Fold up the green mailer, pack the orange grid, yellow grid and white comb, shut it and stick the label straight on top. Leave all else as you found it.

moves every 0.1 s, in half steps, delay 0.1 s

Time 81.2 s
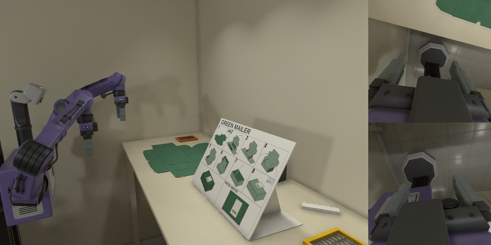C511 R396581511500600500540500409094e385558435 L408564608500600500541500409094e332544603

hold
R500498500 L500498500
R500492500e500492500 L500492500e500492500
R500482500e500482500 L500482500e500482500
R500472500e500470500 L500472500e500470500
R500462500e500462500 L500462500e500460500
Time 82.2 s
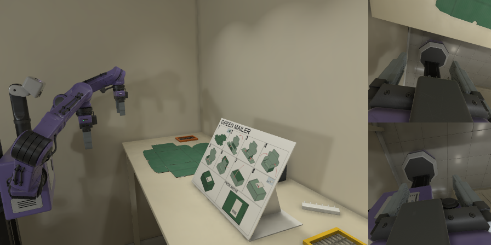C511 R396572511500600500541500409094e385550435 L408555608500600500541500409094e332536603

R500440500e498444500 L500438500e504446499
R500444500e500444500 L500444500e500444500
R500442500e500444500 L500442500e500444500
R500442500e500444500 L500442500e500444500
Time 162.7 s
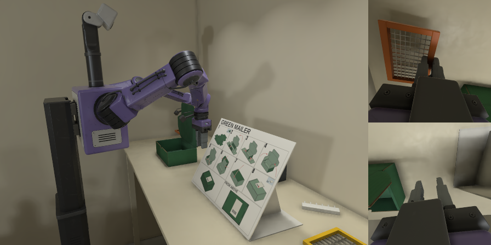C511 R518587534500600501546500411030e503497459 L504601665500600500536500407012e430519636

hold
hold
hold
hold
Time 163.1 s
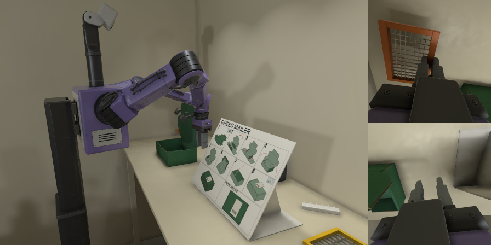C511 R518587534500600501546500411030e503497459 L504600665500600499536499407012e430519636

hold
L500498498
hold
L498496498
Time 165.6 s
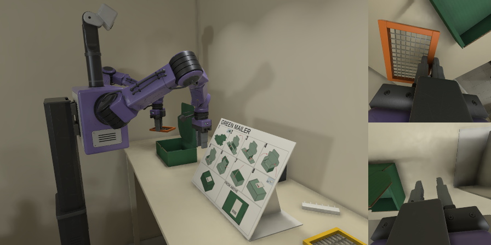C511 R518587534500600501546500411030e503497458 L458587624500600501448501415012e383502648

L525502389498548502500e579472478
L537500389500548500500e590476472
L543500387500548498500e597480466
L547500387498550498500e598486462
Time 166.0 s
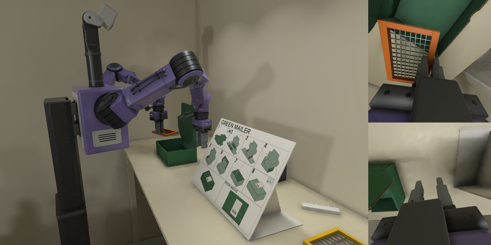C511 R518587534500600501546500411030e503497459 L463587606499600501426500433012e395497644

L547502389498548498500e600492458
L548516393498546500500
L546536405498542498500
L536566434498530498500
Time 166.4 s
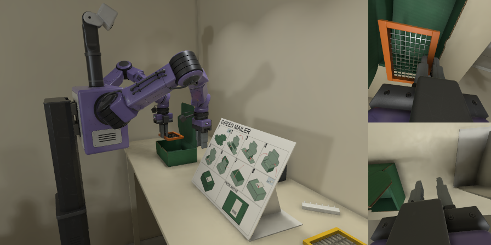C511 R518587534500600501546500411030e503497459 L470589587499600501410499456012e412495637

L524592465e567548480
L514604489500506498500e555556491
L508602498e546558495
L504586501
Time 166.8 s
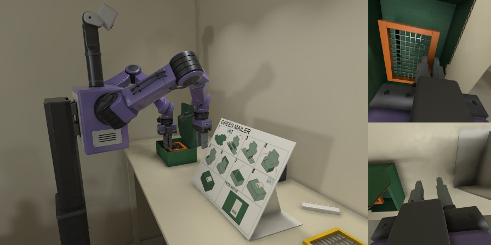C511 R518587534500600501546500411030e503497458 L475604581499600500406499465012e426502632

L502568500
L502540500
hold
hold
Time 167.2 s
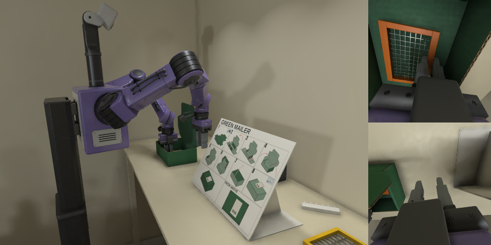C511 R518587534500600501546500411030e503497459 L475614581500600500406500465012e431509631

L498504500
hold
hold
L498504500500500500514
hold
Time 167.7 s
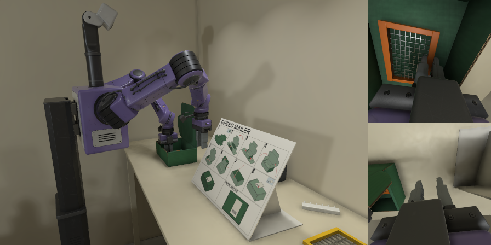C511 R518587534500600501546500411030e503497459 L475614581500600500406500465012e431509631

hold
hold
R500486500500492500500 L500486502
R500464500500476500500 L500452502
R500442500500464500500 L500418500500498502500e467458509
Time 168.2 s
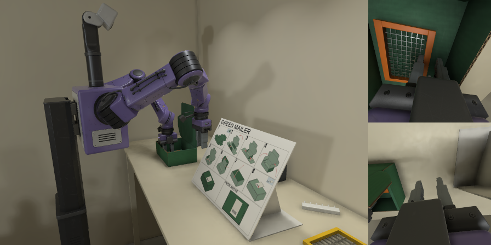C511 R518586534500600501547500412030e503497458 L475614581500600500406500465026e431508631

R498430500500456500500 L498398498500492500500
R498426500500454500500 L498394498500482500500
R498426500500452500500e491492484 L500394500500474500500
R500428500500452500500e493494485 L500396500500468502500
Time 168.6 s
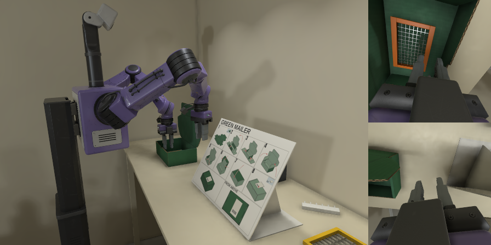C511 R518576534500600501566501425030e501495455 L475599581501600500408501461026e425500632

R500428500500454500500e493494487 L500396500498464502500
R500428502498454500500e493492493 L500394500500462502500
R500430502498454500500 L500394500500462502500
R501434506500452500500 L500394500500462500500
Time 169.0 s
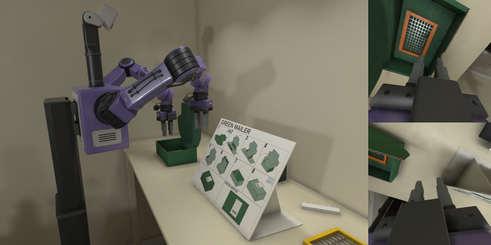C511 R518563534500600501584501446030e499494453 L475581581500600500417500444026e417490631

R502438508500454500500 L500396500500462500500e460456482
R502444512500454500500 L500398502500464500500e462460481
R503450516500454498500 L503402504500464502500e465462480
R502454522500452498500 L506410509498464502500
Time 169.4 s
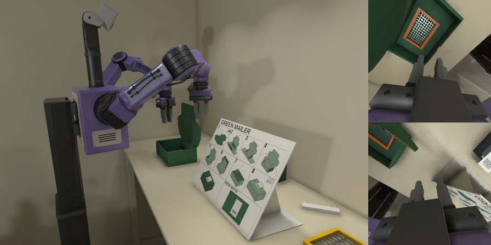C511 R518552535500600501596500471030e498493453 L475563581501600500432501427026e410482628

R503458524500452500500 L511418516500462502500
R504462528498454500500 L515428524500462500503
R506466529500454500500 L520438529500464500500
R507470533500454500500e509504535 L524448536500464500503
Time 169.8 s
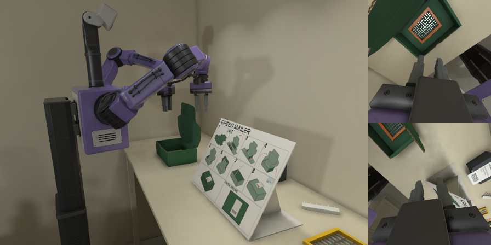C511 R519545539500600501600500499030e499491457 L477549584500600500449500414028e405477624

R505474538500454500500e512508538 L527456542500464500500
R506478540500454500503 L530464547500462500500
R507480544500452498500 L535472552500462500500
R507484545500452500500 L538480558500464500505e515502495
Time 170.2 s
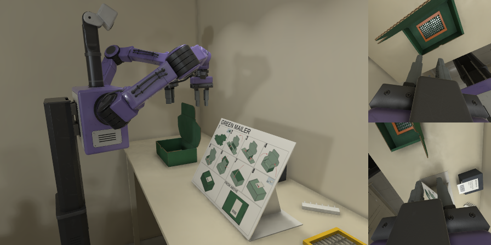C511 R520540545499600500597500526033e500492464 L481541590500600500469500405031e404474621

R507488547500454500500 L541484561500464500500e520506498
R510490549500454500500 L542490565500464500500
R510494551502454500500 L544492567502462500500
R510494551502454498500 L544494569502464500505
